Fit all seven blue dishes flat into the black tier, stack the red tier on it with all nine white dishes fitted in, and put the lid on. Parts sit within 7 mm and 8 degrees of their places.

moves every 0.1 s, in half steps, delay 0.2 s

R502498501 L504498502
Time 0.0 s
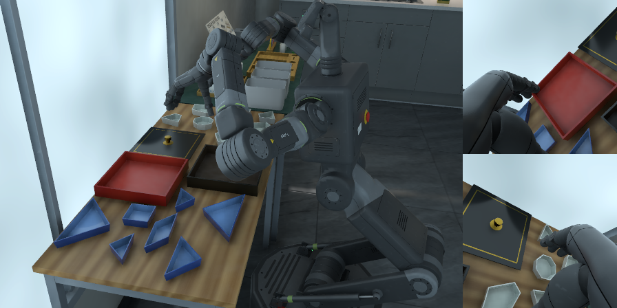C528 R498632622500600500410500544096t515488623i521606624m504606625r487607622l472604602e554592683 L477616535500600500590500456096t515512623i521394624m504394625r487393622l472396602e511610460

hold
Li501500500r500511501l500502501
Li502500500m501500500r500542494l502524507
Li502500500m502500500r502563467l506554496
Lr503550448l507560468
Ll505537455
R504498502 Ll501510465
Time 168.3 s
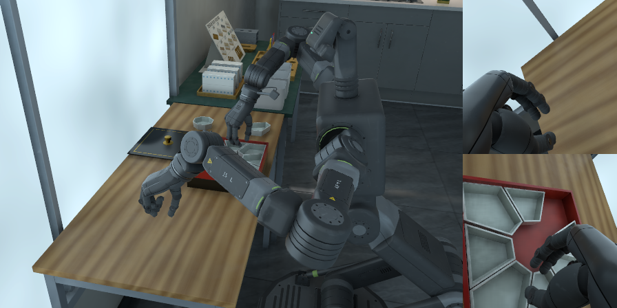C528 R516665586514599509422517440023t515528624i524565625m506566626r490539562l478540557e567600661 L464652463500600500598500479023t516472625i524434625m506434625r490459566l479461559e542617402

R544492607492504512500
R543494609492502512500r500500502l500500501
R543502609492504512500r500501501
R541512608492504512500r500501501e630592471
R542522607492504512500l501499501e612590461
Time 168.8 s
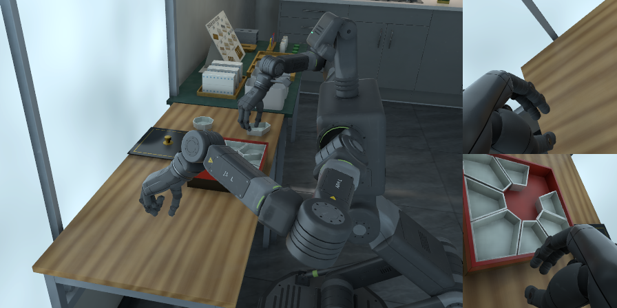C528 R526663611504600502419504441022t515528624i523565625m506565626r490539565l478540559e603620669 L464652464500600500598500479023t516472625i524434625m506434625r490459566l479461559e542617402

R540526606492502512500e595582455
R541530604493502510500e580566455
R538532605493504510500e564554456
R538536605493504510500e554548458
R537538602494504513500e543538462
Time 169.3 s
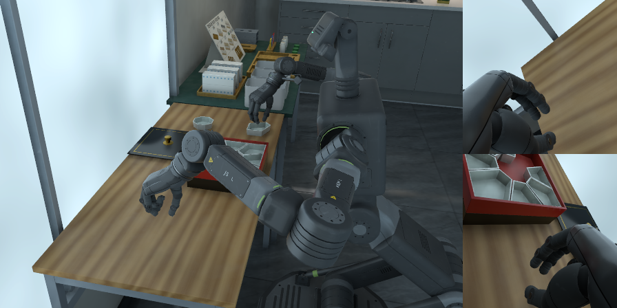C528 R535669636494600495418492444022t515528624i523565625m506565626r490540566l479539560e629640660 L464652464500600500598500479023t516472625i524434625m506434625r490459566l479461559e542617402

R539538599494502513500e532534468
R535536593495502511500e520530476
R527530576496502509500
R521522556498502505500
R513514530
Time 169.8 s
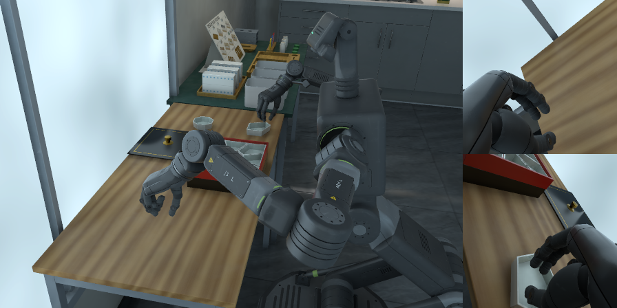C528 R543678659484598490418481447022t515528624i523565625m506565626r490540566l479539560e638649652 L464652464500600500598500479023t516472625i524434625m506434625r490459566l479461559e542617402

hold
hold
R498498499
hold
hold
hold
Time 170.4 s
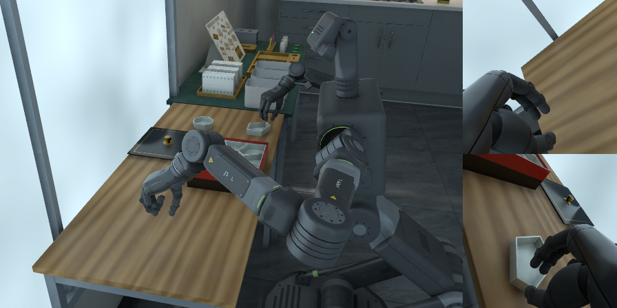C528 R546680664483598489418479447022t515528624i523565625m506565626r490540566l479539560e639651651 L464652464500600500598500479023t516472625i524434625m506434625r490459566l479461559e542617402

R498498499
R496498498
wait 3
R500510500t500503500i500498500m500496499
R500522500t500505500i500496500m500494499
R500532500t500505500
R500532500t500505500i500496500m500496500
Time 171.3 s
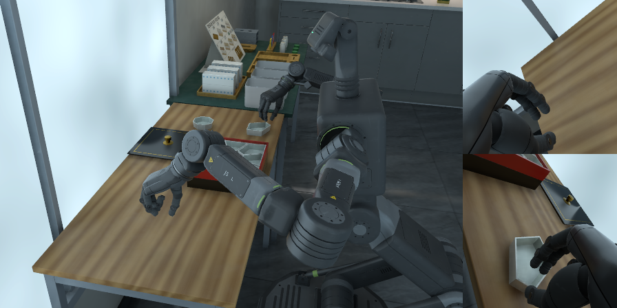C528 R545680664483598489418479447021t515529624i523565625m506565626r490540566l479539560e639651651 L464652464500600500598500479023t516472625i524434625m506434625r490459566l479461559e542617402

R500524500t500504500i500496500m500496500
R500516500t500504500i500496500m500496500
R500508500t500504500i500496500m500496500
Rt500505500i500496500m500496500
Rt500505500i500496500m500496500
